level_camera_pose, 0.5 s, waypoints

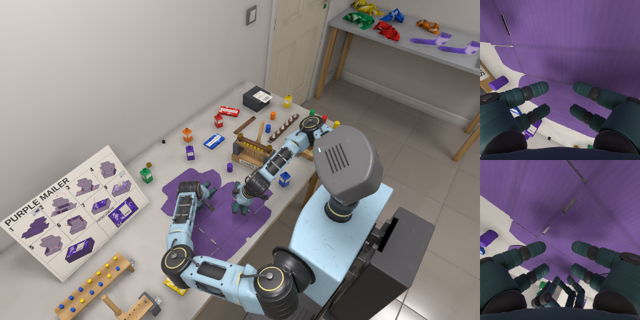R 8 1063 705, -34 90 26, -7 25 -97, 31, tips 19 -25 111, 19 22 111, -19 22 111, -19 -23 112. L -130 1077 726, 13 89 44, -68 40 -62, 29, tips 19 24 111, 19 -22 110, -19 -22 110, -19 22 110. Base. Camera 1117, 2 75 66, 100 -2 0
R502766426466590526493525403031t500500500i500500500m500500500r500500500 L468769432513589544432540438029t500500500i500500500m500500500r500500500 B500500500

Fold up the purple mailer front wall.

R522768404472587540545549425039t500497501i500505501m500505501r500495500 L483774440537583542443556440039t500504501i500494502m500494502r500506502
